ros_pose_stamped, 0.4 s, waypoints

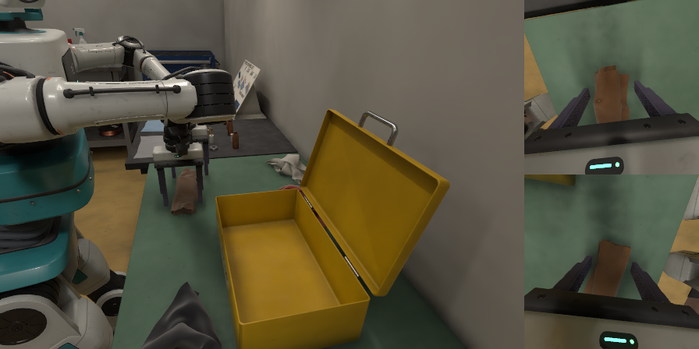R 347 17 24, 0 0 -100, -98 21 0, 87. L 409 180 25, 0 0 -100, 98 -20 0, 98. Base. Camera 215 -765 511, 40 79 -46, 90 -43 3
right_pose: {position: {x: 0.3473, y: 0.0167, z: 0.0244}, orientation: {x: 0.628, y: -0.778, z: -0.001, w: 0.001}}
right_gripper: {position: 0.0868}
left_pose: {position: {x: 0.4089, y: 0.1801, z: 0.0247}, orientation: {x: -0.776, y: -0.631, z: 0.000, w: 0.002}}
left_gripper: {position: 0.0981}
base: {forward: 0.0000, left: 0.0000, turn_left: 0.000}

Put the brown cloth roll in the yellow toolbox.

right_pose: {position: {x: 0.3481, y: 0.0165, z: 0.0111}, orientation: {x: 0.628, y: -0.778, z: -0.001, w: 0.000}}
left_pose: {position: {x: 0.4090, y: 0.1803, z: 0.0110}, orientation: {x: -0.776, y: -0.631, z: -0.001, w: 0.001}}
